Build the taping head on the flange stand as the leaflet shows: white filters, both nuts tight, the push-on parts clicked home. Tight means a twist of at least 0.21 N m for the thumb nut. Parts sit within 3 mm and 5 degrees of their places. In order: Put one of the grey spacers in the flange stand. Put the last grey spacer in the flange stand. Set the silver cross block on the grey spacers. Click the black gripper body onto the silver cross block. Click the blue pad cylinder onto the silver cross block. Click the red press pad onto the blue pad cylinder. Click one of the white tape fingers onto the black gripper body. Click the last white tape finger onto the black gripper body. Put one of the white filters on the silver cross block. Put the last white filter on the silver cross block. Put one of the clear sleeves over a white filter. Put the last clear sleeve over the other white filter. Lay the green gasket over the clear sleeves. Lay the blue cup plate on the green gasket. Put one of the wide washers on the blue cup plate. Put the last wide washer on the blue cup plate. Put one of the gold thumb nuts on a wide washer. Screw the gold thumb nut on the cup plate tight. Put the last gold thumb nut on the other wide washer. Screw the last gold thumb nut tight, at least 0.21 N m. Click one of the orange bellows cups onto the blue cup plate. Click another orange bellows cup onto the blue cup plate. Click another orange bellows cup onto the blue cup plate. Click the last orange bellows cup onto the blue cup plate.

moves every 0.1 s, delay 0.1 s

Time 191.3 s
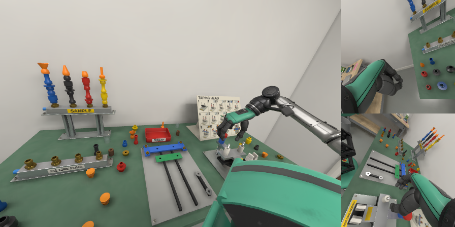C524 R575561356500600500401500511053t515513624i524581625m507581625r490540566l479540559e617539281 L385553257500600500564500423000t512462623i519452625m506456568r490459560l478460555e407526156 E450517

R473496523501519500500 Li500497500
R473501524501519500500 Li500497500
R474504525501520500500 Li500497500
R475506526501520500500 Li500497500
R477508526501519500500 Li500497500
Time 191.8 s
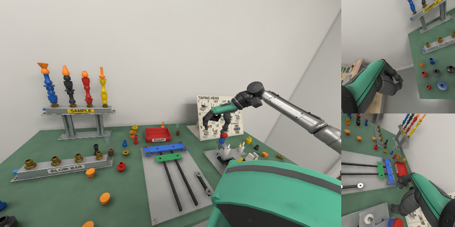C524 R561562369500600500410500544054t515512624i524581625m507581625r490540566l479540559e616535287 L385553257500600500564500423000t512462623i519452625m506456568r490459560l478460555e407526156 E450517

R478509527501519500500 Li500497500
R478510528501520500500 Li500497500
R479510528501520500500 Li500497500
R481511528501519500500 Li500497500
R482511529501519500500 Li500497500
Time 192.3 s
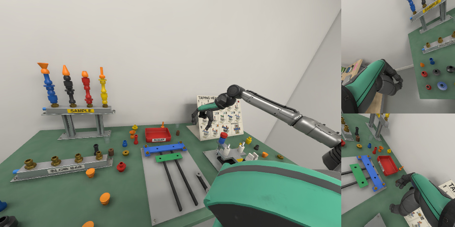C524 R551566382500600499429501570054t515512624i524581625m507581625r490540566l479540559e612531296 L385553257500600500564500423000t512462623i519452625m506456568r490459560l478460555e407526156 E450517

R482512530501520500500 Li500497500
R483513531502520500500 Li500497500
R484513531502519500500 Li500497500
R486513531501519499500 Li500497500
R487512531501520499500 Li500497500
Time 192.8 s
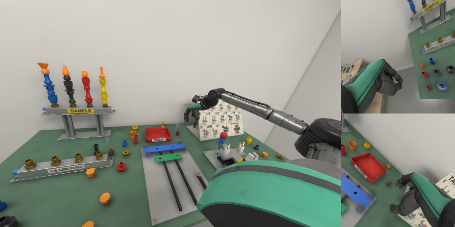C524 R543573398499600499457500590054t515512624i524581625m507581625r490540566l479540559e604530309 L385553257500600500564500423000t512462623i519452625m506456568r490459560l478460555e407526156 E450517

R487513531501520500500 Li500497500
R488514532501519500500 Li500497500
R489514532501519499500 Li500497500
R491514532501520499500 Li500497500
R492514533501520499500 Lt501498499i500497500
